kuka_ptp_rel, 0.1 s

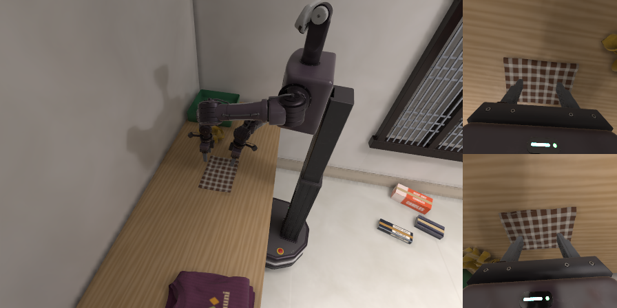R joints 8 8 -59 96 -20 -85 72, 334 71 152, 21 3 -98, -13 99 0, 69. L joints 83 14 -125 75 -53 2 -19, 489 92 152, 0 0 -100, 13 -99 0, 69. Torso joints 938. Base. Camera 45 980 1145, 22 -67 -70, -94 -34 2

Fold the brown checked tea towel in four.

R: PTP_REL {A1 -0.07, A2 -0.13, A3 0.21, A4 0.15, A5 -0.02, A6 -0.26, A7 -0.19}
L: PTP_REL {A1 0.19, A2 0.12, A3 0.03, A4 0.23, A5 -0.10, A6 0.05, A7 0.06}
SET_torso({t1 -3.3})
